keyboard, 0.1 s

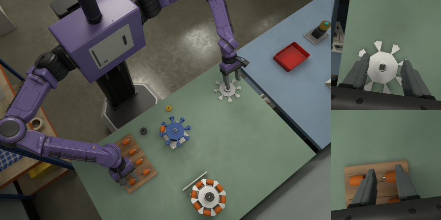R -182 1058 80, 31 87 -39, -78 0 -62, 35. L 307 1028 558, 26 87 -43, -85 0 -53, 57. Base. Camera 1133, -3 93 37, 100 3 0

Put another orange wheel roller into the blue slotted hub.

R> a1
